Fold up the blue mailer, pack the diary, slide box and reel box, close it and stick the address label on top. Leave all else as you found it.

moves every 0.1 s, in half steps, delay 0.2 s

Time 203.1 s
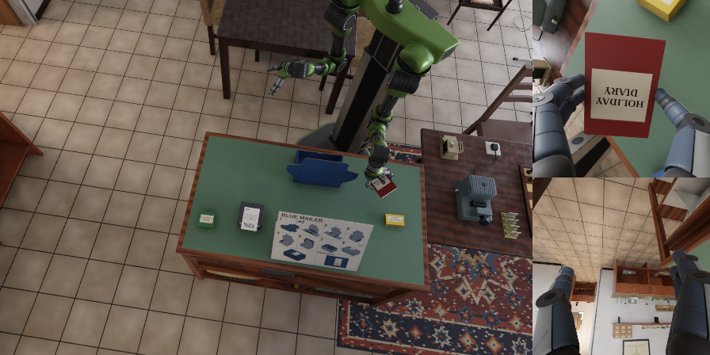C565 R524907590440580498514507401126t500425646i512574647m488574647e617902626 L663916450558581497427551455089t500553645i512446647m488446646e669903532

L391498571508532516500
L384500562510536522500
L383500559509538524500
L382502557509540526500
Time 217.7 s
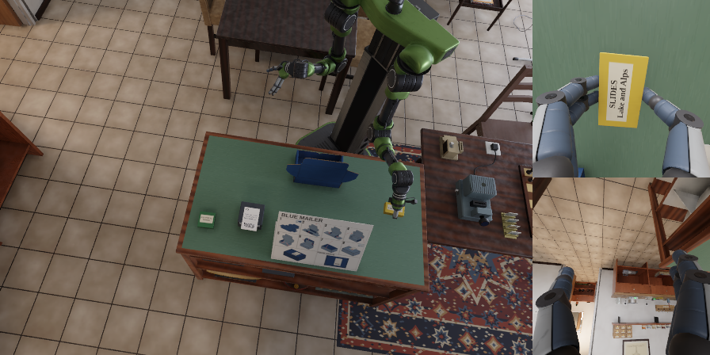C565 R524907590440580498514507401126t500425646i512574647m488574647e617902626 L681926415524597502478507403049t500533644i512467646m488467646e666903510

L437464614523542492500
L432472613524540491500
L428478613524540491500
L423482612524540491500
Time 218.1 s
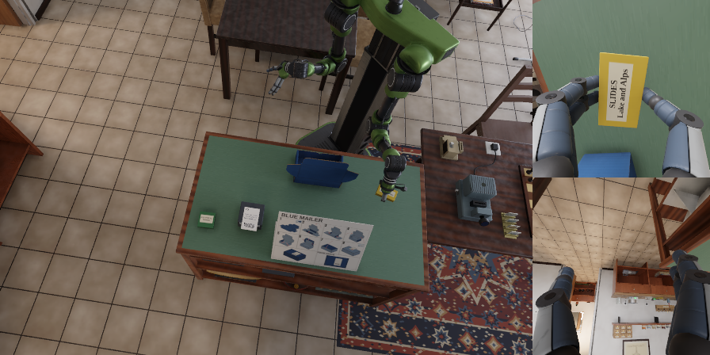C565 R524907590440580498514507401126t500425646i512574647m488574647e617902626 L671919434530595507456520413049t500533644i512467646m488467646e665904520

L418486610523540494500
L409490602518542498500
L401492592513542502500
L390496579507544508500
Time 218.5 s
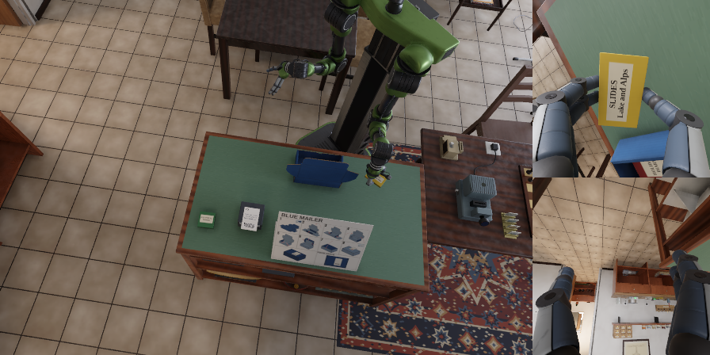C565 R524907590440580498514507401126t500425646i512574647m488574647e617902626 L655916455538592511436535431049t500533644i512467646m488467646e668904531

L384500567503544514500
L379502560500542519500
L375502555500542519500
L375502553499542520500
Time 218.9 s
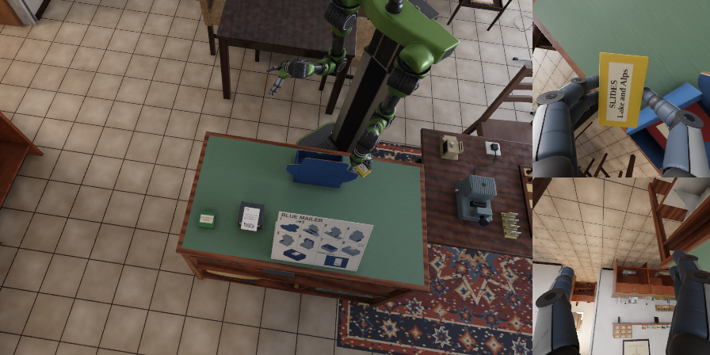C565 R524907590440580498514507401126t500425646i512574647m488574647e617902626 L636916467535594503419532451049t500533644i512467646m488467646e674903533

L375502553499542520500
L375504549499542522500
L377504542499542522500
L380504528500540523500
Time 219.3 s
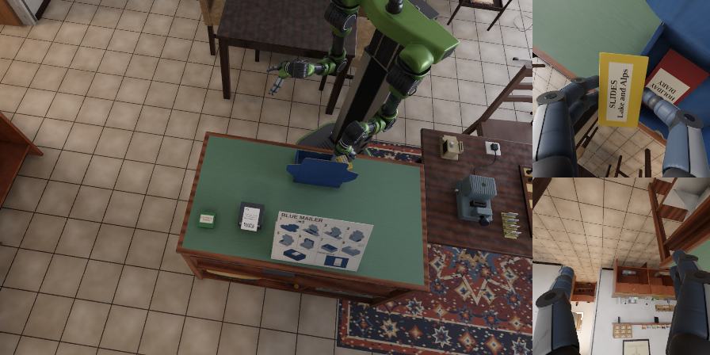C565 R524907590440580498514507401126t500425646i512574647m488574647e617902626 L617916475526596496408524470049t500533644i512467646m488467646e675903530

L384502514500538523500
L388502495502536523500
L395506484502534523500
L412518478501528521500
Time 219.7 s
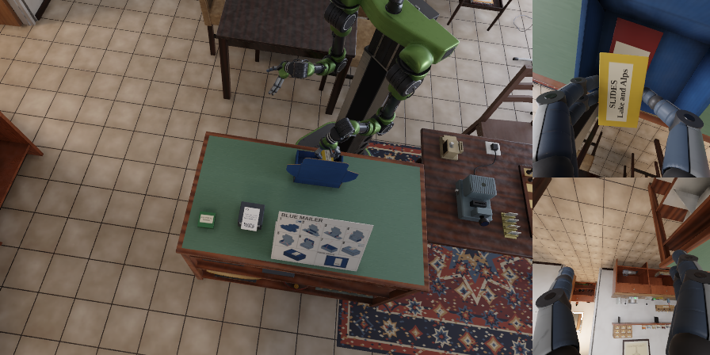C565 R524907590440580497514507401126t500425646i512574647m488574647e617902626 L597917479513599490401512493049t500533644i512467646m488467646e671904525

L431536480502522516500
L459558487
L481574494500506506500
L496582499
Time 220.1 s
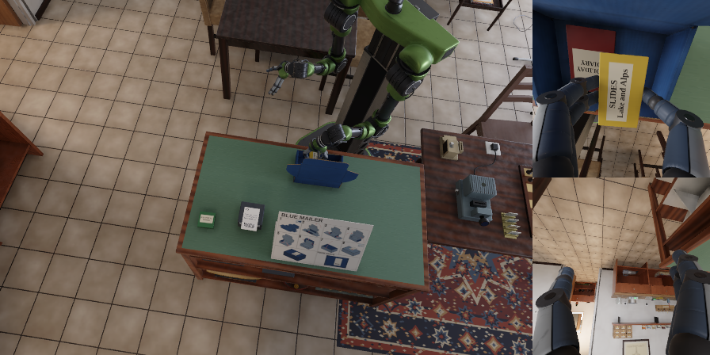C565 R524907590440580497514507401126t500425646i512574647m488574647e617902626 L581922475501600490401502510049t500533644i512467646m488467646e664904520

L501580502
L501568502
L501552502
L501530502
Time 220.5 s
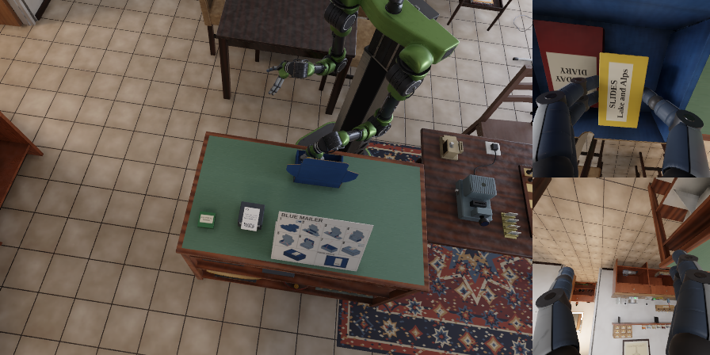C565 R524907590440580497514507401126t500425646i512574647m488574647e617902626 L580936475500600490401501511049t500533644i512467646m488467646e668904523

L503512501
hold
hold
hold
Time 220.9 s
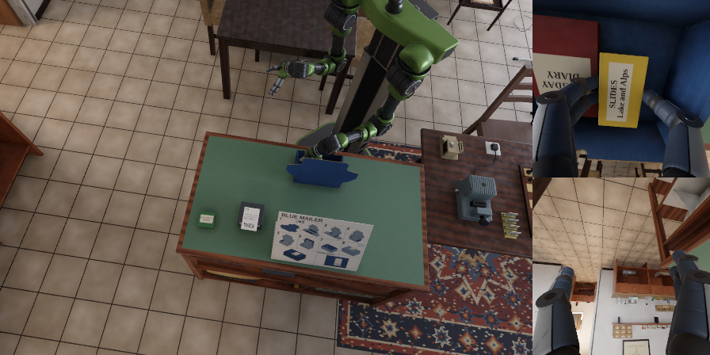C565 R524907590440580497514507401126t500425646i512574647m488574647e617902626 L580940475499600490401500511049t500533644i512467646m488467646e669904524

hold
hold
L504500499
hold
hold
L503500501
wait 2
Lt500491499i500508499m500508499
Lt500501500i500501500m500501500
Lt500501500i500498500m500498500
Lt500502500i500497500m500497500
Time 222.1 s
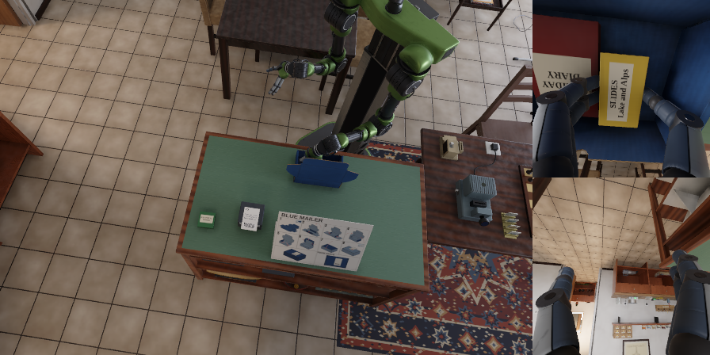C565 R524907590440580497514507401126t500425646i512574647m488574647e617902626 L580940475499600490401500510051t500535645i512467646m488467646e669904524

Lt500502500i500496500m500495500
Lt500504500i500495500m500493500
Lt500505500m500492501
Lt500503500i500497500m500492501
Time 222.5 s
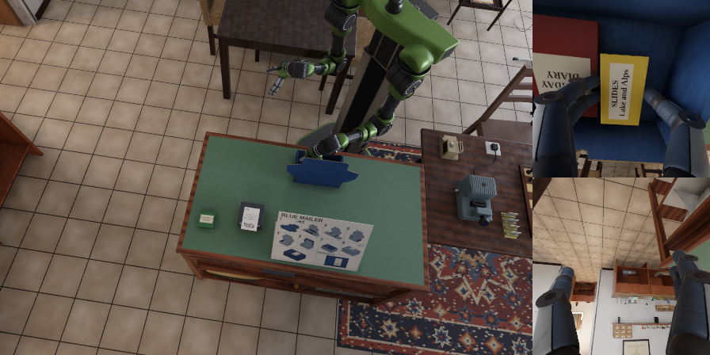C565 R524907590440580497514507401126t500425646i512574647m488574647e617902626 L580940475499600490401500511057t500538645i512463646m488465646e669904524

Lm500492501
hold
Lm500493500
Lm500493500
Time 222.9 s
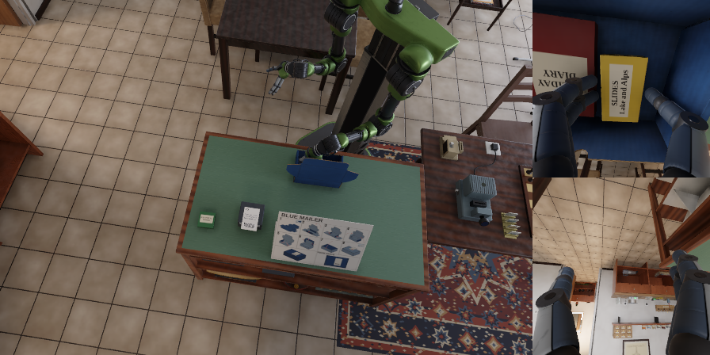C565 R524907590440580497514507401126t500425646i512574647m488574647e617902626 L580940475499600490401500510063t500541645i512460646m488461647e669904524

L502488499
L502468499
L499440503501502502500m500499500
L496418508499506503500m500504500
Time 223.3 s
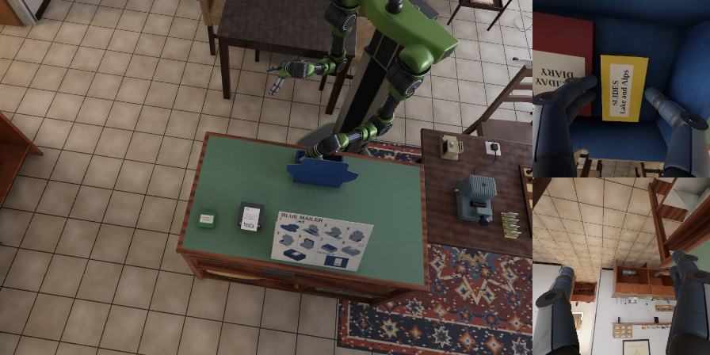C565 R524907590440580497514507401126t500425646i512574647m488574647e617902626 L580939475500600490401501511066t500541645i512460646m488456647e669904524

L490416519497514503500
L482430532494524502500m500504500
L474450541492534503500
L472462546491538505500
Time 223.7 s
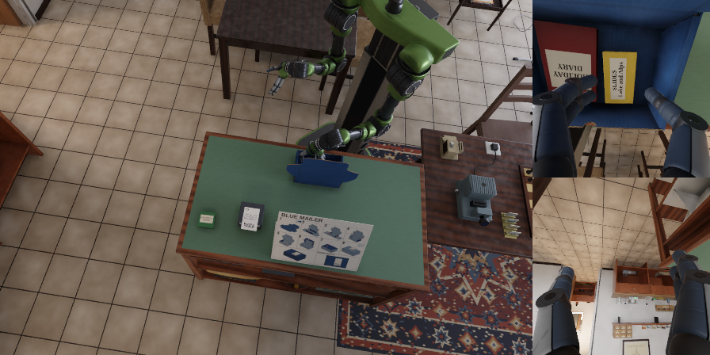C565 R524907590440580497514507401126t500425646i512574647m488574647e617902626 L579925478497599489402499518064t500541645i512460646m488459647e666904521

L471468549491540505500
L471470549491540505500
L471470549491540505500
L468470547492540507500
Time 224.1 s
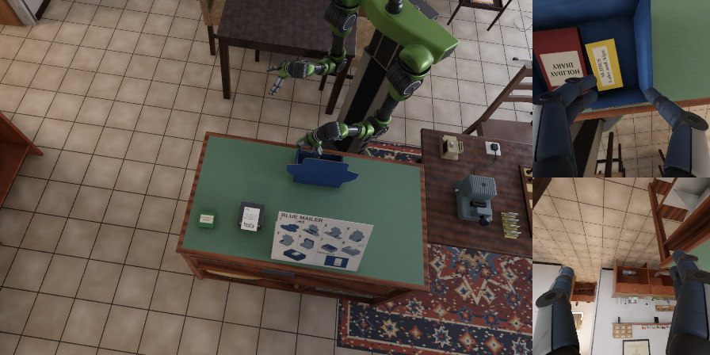C565 R524907590440580498514507401126t500425646i512574647m488574647e617902626 L574920484492599485407498537064t500541645i512460646m488460647e664904521

L470470547492540507500
L471472549494538506500
L471472549493538505500
L471470549491538505500
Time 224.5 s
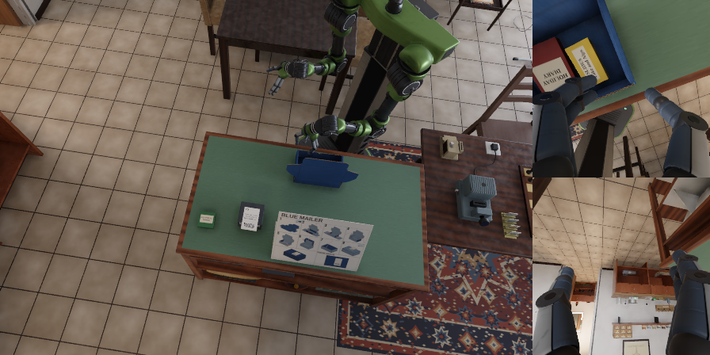C565 R524907590440580498514507401126t500425646i512574647m488574647e617902626 L567914493484597482420498560064t500541645i512460646m488460647e660904519

L473472544491536505500
L477476538493532505500
L484484527497522503500
L492492513499512503500
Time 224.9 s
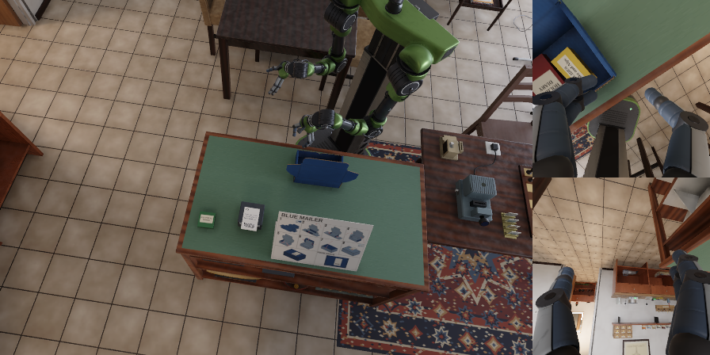C565 R524907590440580497514507401126t500425646i512574647m488574647e617902626 L562909501477596481435499576064t500541645i512460646m488460647e656904518

hold
L501498502
hold
hold
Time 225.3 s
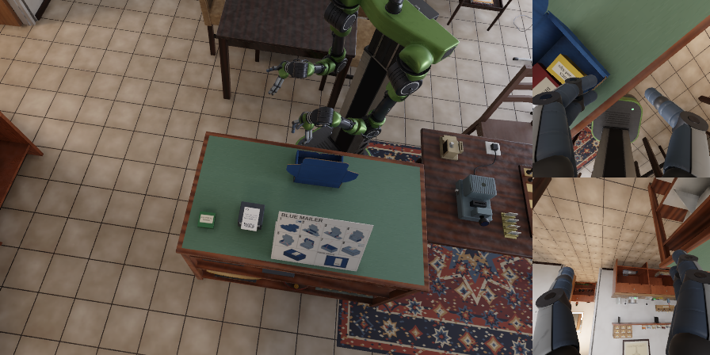C565 R524907590440580497514507401126t500425646i512574647m488574647e617902626 L561909503475595482439499579064t500541645i512460646m488460647e654904518

B500499502
B501496507
B502490515
B503485523
B503480530
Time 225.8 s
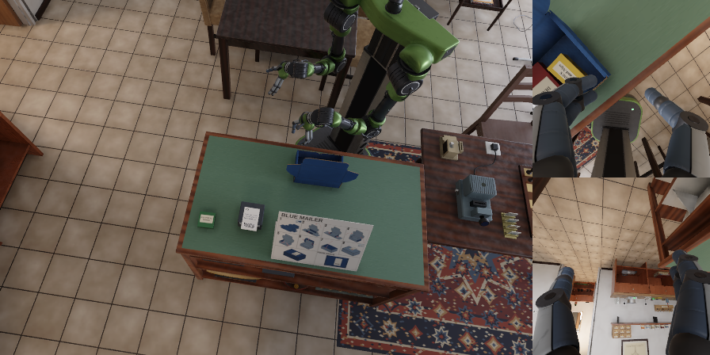C565 R523907589440580497515507401126t500425646i512574647m488574647e616902626 L561908502475595482438499579064t500541645i512460646m488460647e654904519

B504476537
B506471545
B507467552
B508463558
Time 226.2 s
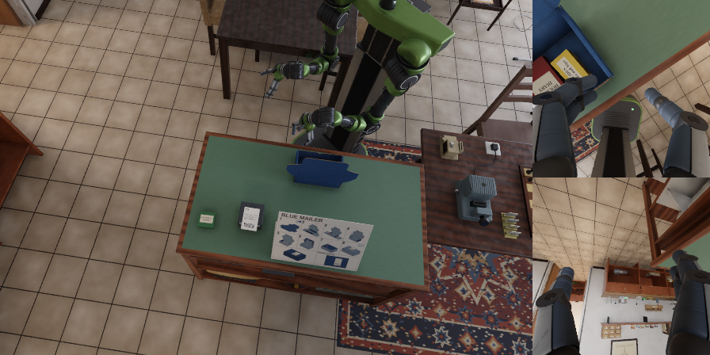C565 R516907583441580491525507403126t500425646i512574647m488574647e606902628 L562908500477595479431499572064t500541645i512460646m488460647e654904525

B509460563
B510457568
B510454573
B511451577
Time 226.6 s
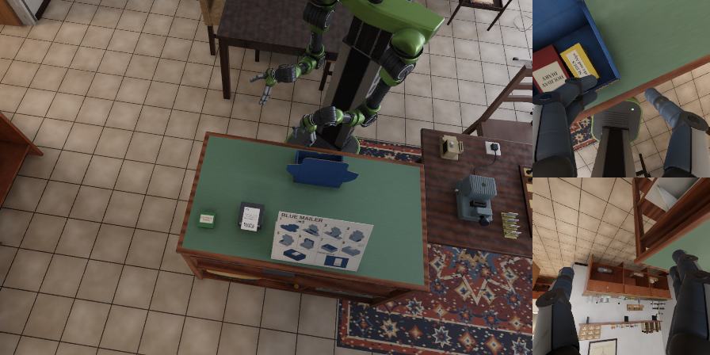C565 R503907568444580479544507410126t500425646i512574647m488574647e580902631 L565908496482595475417499556064t500541645i512460646m488460647e649904540

B512449579
B512448581
B512448583
B513447584
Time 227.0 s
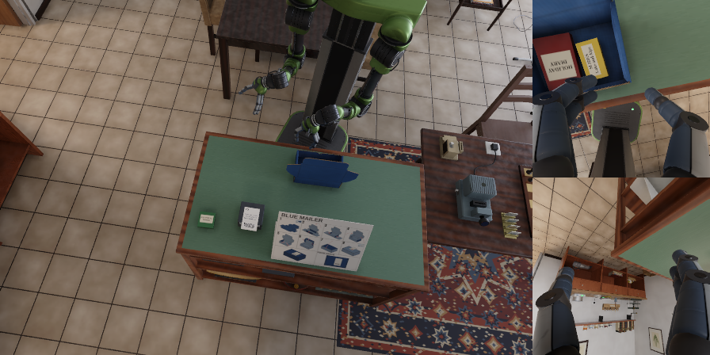C565 R493907551450580468561507421126t500425646i512574647m488574647e560902629 L569908494487595472408499538064t500541645i512460646m488460647e643904552

B513447584
B512447583
B512449582
B512450580
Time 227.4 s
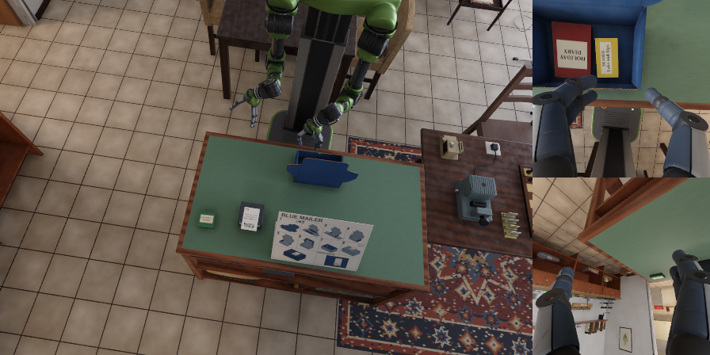C565 R486907524461580455581507442126t500425646i512574647m488574647e525902616 L575908491496595470401499511064t500541645i512460646m488460647e628904569

B511452576
B510454572
B510457568
B509460563
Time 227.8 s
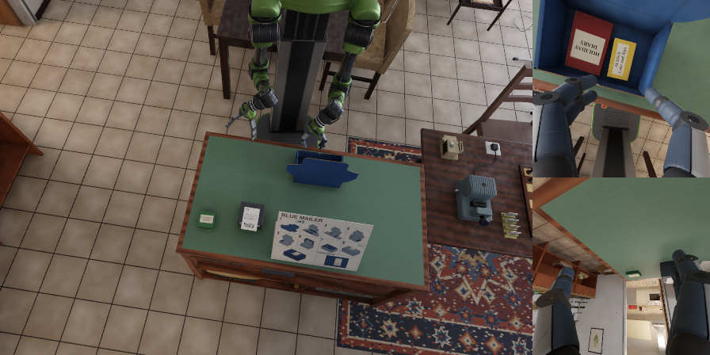C565 R486907504471580448591507460126t500425646i512574647m488574647e508902604 L580908489502595469400499490064t500541645i512460646m488460647e618903576

B508463557
B506467551
B505472545
B505476538
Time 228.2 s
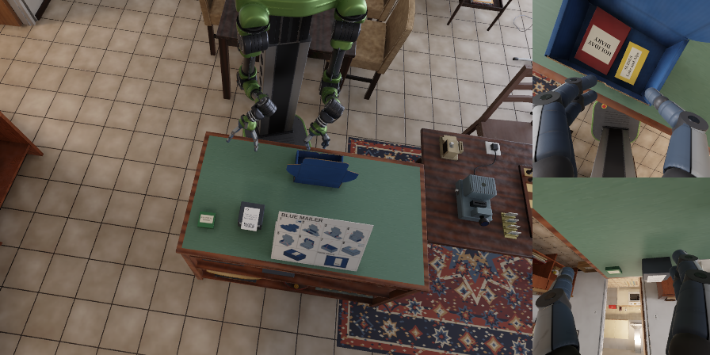C565 R489907486481580443597507477126t500425646i512574647m488574647e492902588 L584909489508595470404499472064t500541645i512460646m488460647e605904582

B504481530
B502486522
B501491514
B501495507
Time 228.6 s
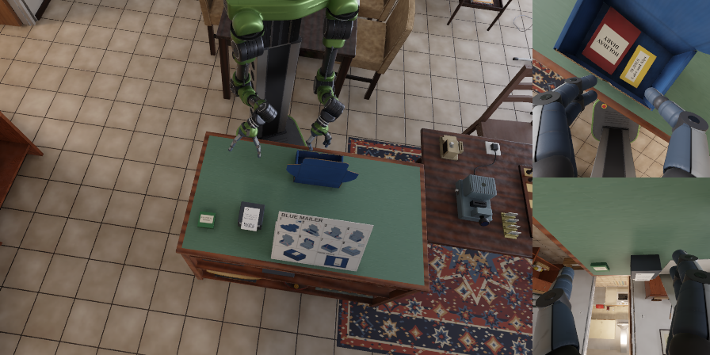C565 R493907476487580442599507488126t500425646i512574647m488574647e483902575 L587909489511595472408499461064t500541645i512460646m488460647e596904584

hold
hold
R490504483502500499500t500502500i500497500m500497500
R475510460t500511500i500489500m500489500
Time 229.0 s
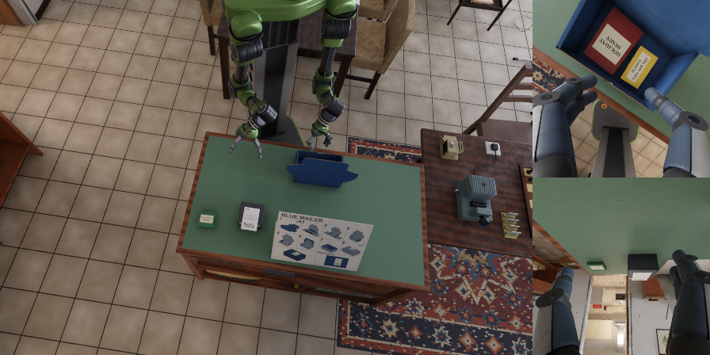C565 R494907475488580441599507489126t500425646i512574647m488574647e482902574 L587909490511595472408499460064t500541645i512460646m488460647e595904584

R456516429506500498500t500511500i500489500m500489500
R442522410508500497500t500508500i500494500m500494500
R433524396511500496500t500507501i500495501m500495501
R429526391513500495500t500501499i500498499m500499499
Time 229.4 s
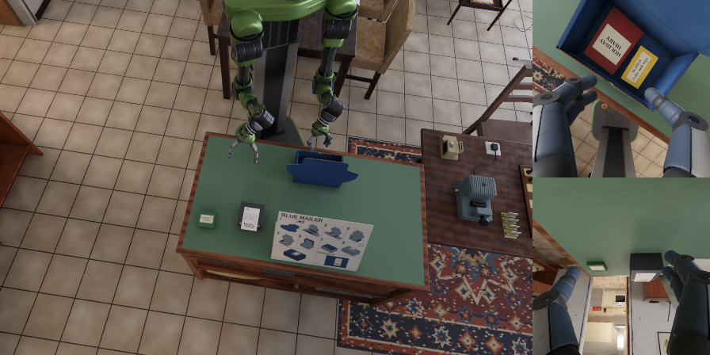C565 R488910465489582444599506490109t500436646i512563647m488563647e488903568 L587909490511595472408499460064t500541645i512460646m488460647e595903584

R428524388515500495500t500506501i500495501m500495501
R428524388515502495500t500519501i500486501m500486501
R430524387516502497500t500502500i500498500m500499500
R430526387516500497500t500493498i500504498m500504498
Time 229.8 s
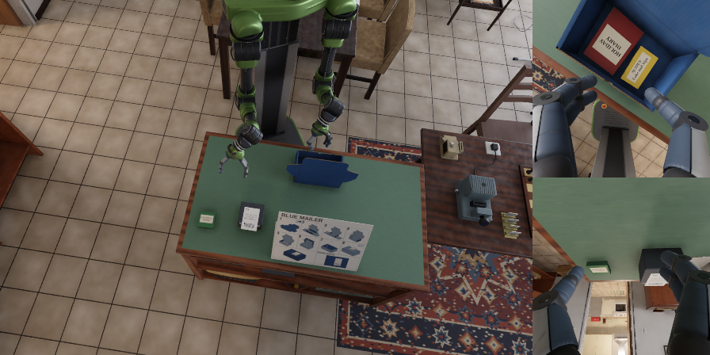C565 R476915446492587452599504490094t500445647i512556648m488556648e492904549 L587909490511595472408499460064t500541645i512460646m488460647e595904584

R430526387515500495500t500489498i500508498m500507498
R430526387515500495500
R430524387513500495500i500502500
R431524389511500496500
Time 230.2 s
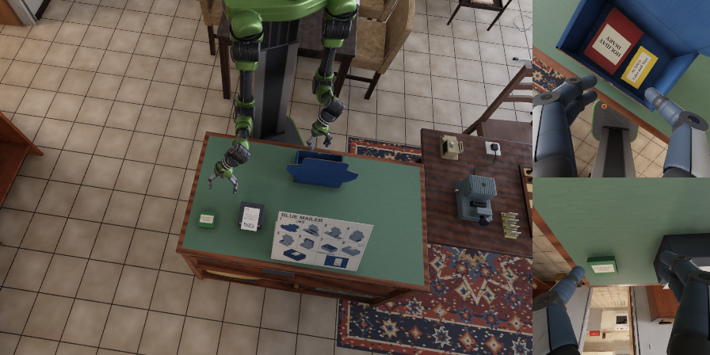C565 R465919429494591459600502490102t500440646i512559646m488559647e491901533 L587909490511595472408499460064t500541645i512460646m488460647e595904584

R432524393509500497500
R438522399
R450518418504500499500
R464512441
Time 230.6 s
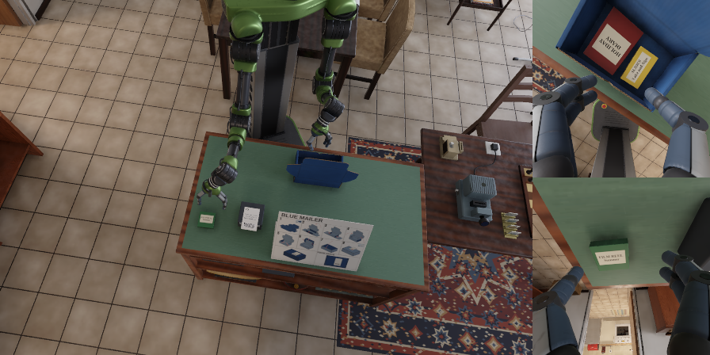C565 R453924410497594466600500490104t500439645i512560647m488560646e486893512 L587909490511595472408499460064t500541645i512460646m488460647e595904584

R480506467
hold
hold
hold
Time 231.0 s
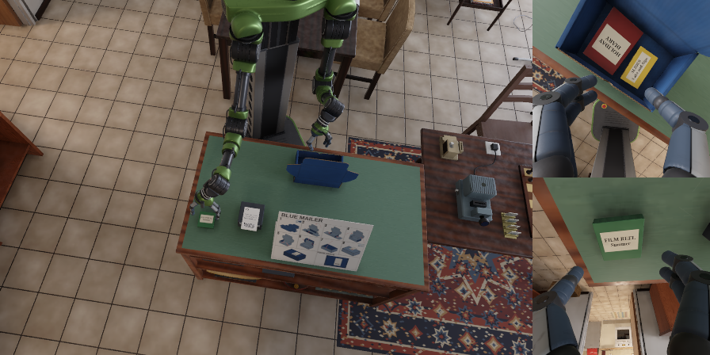C565 R447927399497595468600500490104t500439645i512560647m488560646e481885500 L587909490511595472408499460064t500541645i512460646m488460647e595904584

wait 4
R503496501
hold
hold
hold
R501520502
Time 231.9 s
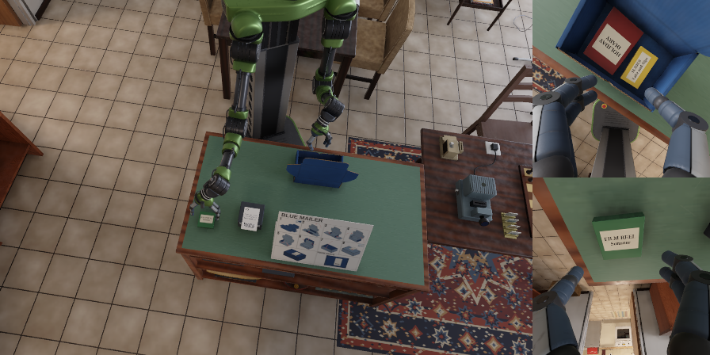C565 R447926399497595468600500490104t500439645i512560647m488560646e481885500 L587909490511595472408499460064t500541645i512460646m488460647e595904584

R501546502
R501566502
R501572502
R501566502
R501554504
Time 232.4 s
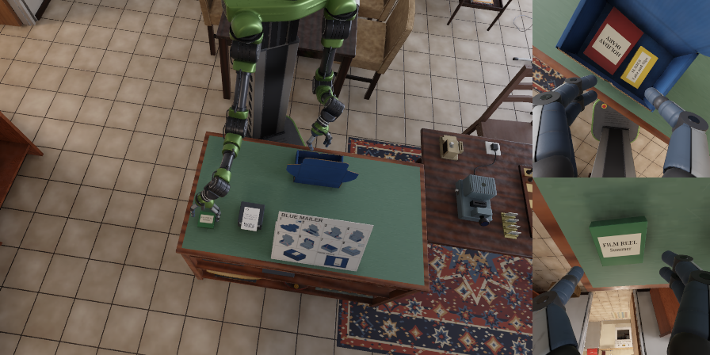C565 R447934399497595468600500490104t500439645i512560647m488560646e482885500 L587909490511595472408499460064t500541645i512460646m488460647e595904584

R501532504
R501514504
hold
hold
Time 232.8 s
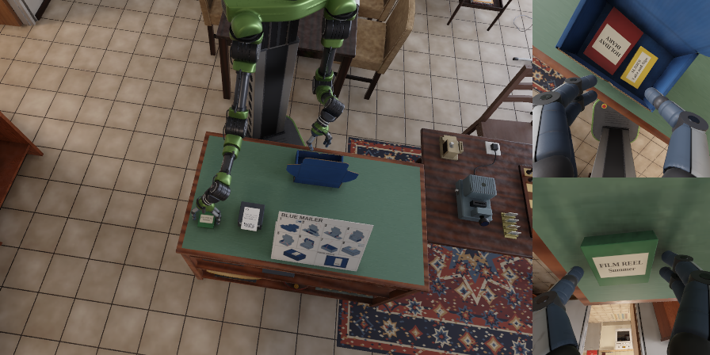C565 R447943399497595468600500490104t500439645i512560647m488560646e482885500 L587909490511595472408499460064t500541645i512460646m488460647e595904584

R501498502
hold
Rt500509500i500492500m500491500
Rt500512500i500488500m500487500
Rt500512500i500488500m500487500
Rt500512500i500488500m500488500
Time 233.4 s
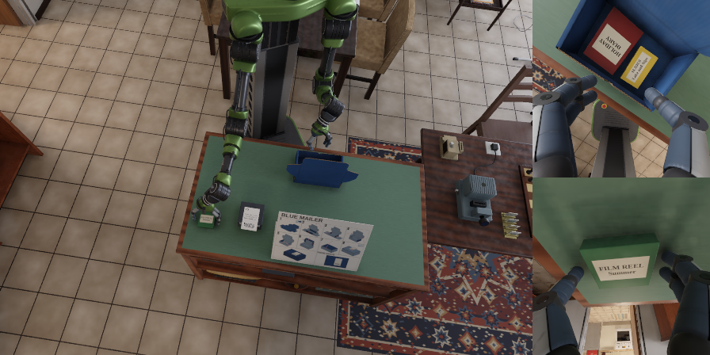C565 R447944399497595468600500490095t500444645i512557647m488555646e481885500 L587909490511595472408499460064t500541645i512460646m488460647e595904584

Rt500505500i500490500m500494500
Rt500499500i500495500m500499500
Rt500504500i500497500m500496500
Rt500513499i500493500m500491500
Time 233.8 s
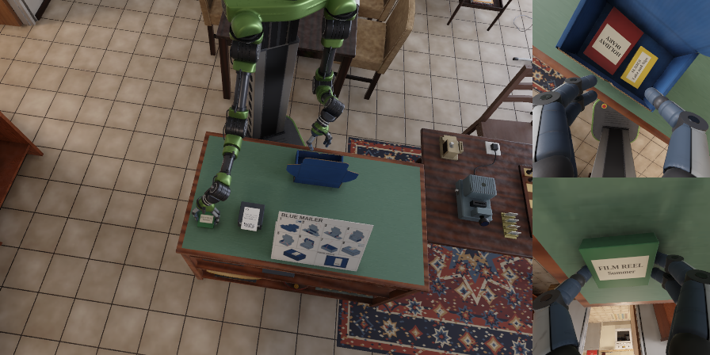C565 R447944399497595468600500490078t500452645i512546646m488546646e481885500 L587909490511595472408499460064t500541645i512460646m488460647e595904584

Rt500521498i500487500m500485500
Rt500521497i500485499m500484499
Rt500520498i500483499m500482499
hold
Rm500481498
